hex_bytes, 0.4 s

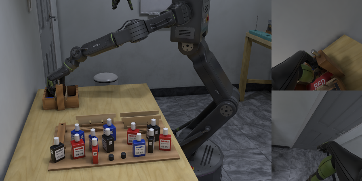R -79 226 1905, 0 100 0, -93 0 36, 96, tips 15 -12 123, 21 106 124, 4 106 125, -13 107 122, -28 104 102. L -388 563 1390, -8 100 -3, 98 9 18, 2, tips 14 -38 125, 24 -55 126, 6 -55 126, -10 -43 56, -22 -42 51. Base. Camera 611, 0 37 93, 100 0 0

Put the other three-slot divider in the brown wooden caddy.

800800800800800800000800800800800800800800800800800800800800800800800805805800800800D8A80B83E8008037BC7F48017B77F880181D836808829834800800800
